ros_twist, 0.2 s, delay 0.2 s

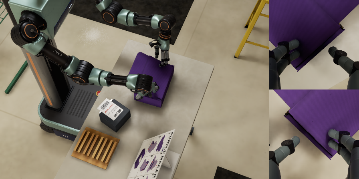R 604 -135 103, -5 33 -94, 63 74 22, 54, tips 0 -36 145, 12 34 147, -12 35 147. L 598 83 103, -4 -33 -94, -67 71 -22, 55, tips 0 36 146, 12 -36 147, -12 -36 147. Base. Camera 924 -1047 1767, -20 47 -86, 94 35 -3

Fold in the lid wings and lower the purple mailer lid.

right_twist: {linear: {x: 0.001, y: -0.004, z: -0.004}, angular: {x: 0.02, y: 0.05, z: 0.01}}
right_gripper: {position: 0.055}
right_thumb: {thumb_x: 0.000, thumb_y: 0.000, thumb_z: 0.000}
right_index: {index_x: 0.000, index_y: 0.016, index_z: 0.001}
right_middle: {middle_x: 0.000, middle_y: 0.000, middle_z: 0.000}
left_twist: {linear: {x: 0.000, y: 0.000, z: 0.000}, angular: {x: 0.00, y: 0.00, z: 0.00}}
left_gripper: {position: 0.055}
left_thumb: {thumb_x: 0.000, thumb_y: 0.000, thumb_z: 0.000}
left_index: {index_x: 0.000, index_y: 0.000, index_z: 0.000}
left_middle: {middle_x: 0.000, middle_y: 0.000, middle_z: 0.000}
cmd_vel: {linear: {x: 0.000, y: 0.000}, angular: {z: 0.00}}
